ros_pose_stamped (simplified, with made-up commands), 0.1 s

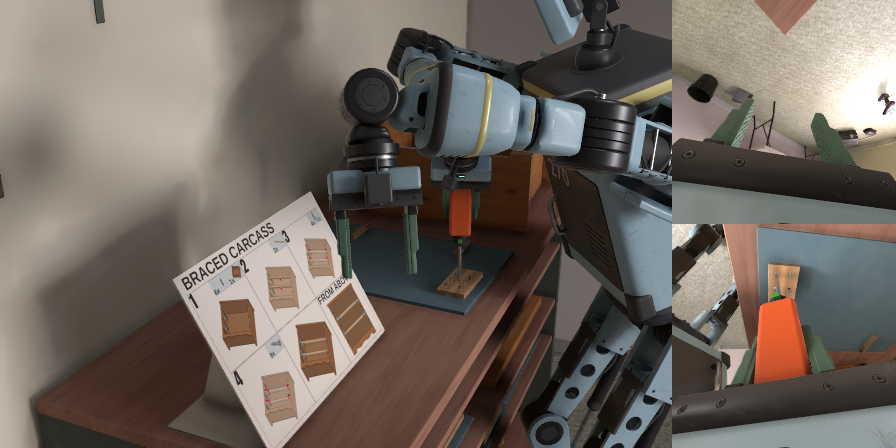R 319 -20 191, -12 -31 -94, 95 -32 -1, 42. L 591 521 336, 1 36 -93, -100 4 0, 70. Base. Camera 769 1419 750, -13 -92 -36, -99 15 -2
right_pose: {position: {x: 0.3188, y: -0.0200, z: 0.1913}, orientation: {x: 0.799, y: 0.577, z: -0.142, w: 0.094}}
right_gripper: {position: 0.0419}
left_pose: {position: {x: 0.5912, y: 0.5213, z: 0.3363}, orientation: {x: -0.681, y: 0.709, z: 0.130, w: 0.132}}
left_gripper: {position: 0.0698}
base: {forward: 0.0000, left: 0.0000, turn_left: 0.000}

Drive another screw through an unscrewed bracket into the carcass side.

right_pose: {position: {x: 0.3187, y: -0.0204, z: 0.1923}, orientation: {x: 0.798, y: 0.577, z: -0.142, w: 0.094}}
right_gripper: {position: 0.0319}
left_pose: {position: {x: 0.5911, y: 0.5215, z: 0.3364}, orientation: {x: -0.681, y: 0.709, z: 0.130, w: 0.132}}
base: {forward: -0.0001, left: -0.0001, turn_left: 0.000}
